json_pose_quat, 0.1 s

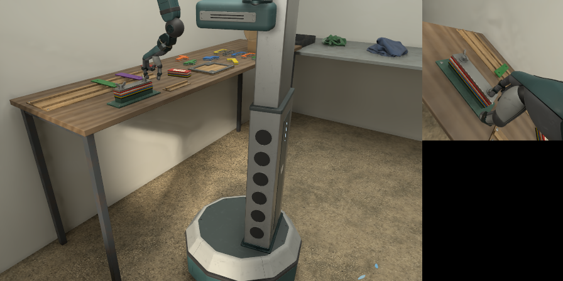R 434 -3 941, 1 1 -100, 100 -5 1, 24, tips 15 19 124, 18 73 126, 6 43 75. Base. Camera -329 1194 1325, 34 -83 -45, -93 -38 -1
{"arm": {"position": [0.434, -0.003, 0.941], "rotation": [0.000, 0.725, 0.688, 0.006], "gripper": 0.024, "thumb": [0.015, 0.019, 0.124], "index": [0.018, 0.073, 0.126], "middle": [0.006, 0.043, 0.075]}, "base": [0.000, 0.000, 0.000]}

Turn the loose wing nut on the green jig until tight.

{"arm": {"position": [0.437, 0.003, 0.940], "rotation": [0.000, 0.718, 0.696, 0.005], "gripper": 0.031, "thumb": [0.015, 0.017, 0.124], "index": [0.023, 0.084, 0.127]}}
